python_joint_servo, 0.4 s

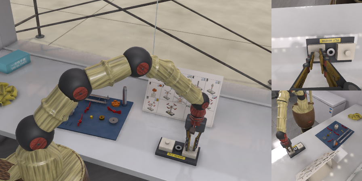R joints 43 43 24 66 0 46 -45, 548 -489 64, 0 0 -100, -4 100 0, 19. Torso joints 261. Base. Camera -560 -587 1094, 78 29 -55, 37 -93 4
arm.servo_j([0.756, 0.758, 0.418, 1.155, -0.006, 0.802, -0.788])
arm.gripper.move(0.019)
torso.move(0.261)
base.move(0.000, 0.000, 0.000)

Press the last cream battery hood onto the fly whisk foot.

arm.servo_j([0.755, 0.755, 0.416, 1.156, -0.006, 0.809, -0.788])
arm.gripper.move(0.030)
